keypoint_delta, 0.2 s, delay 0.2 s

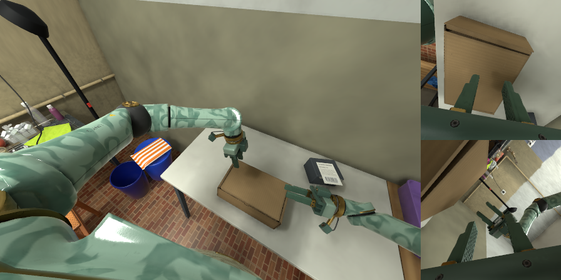R 285 523 228, -92 8 38, -36 -55 -76, 44. L 117 518 356, 24 96 -14, 47 2 88, 37. Base. Camera 701, 0 74 68, 100 0 0

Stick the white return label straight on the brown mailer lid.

R527495497526517524506548518 L490508521494496457527497523 B500500500
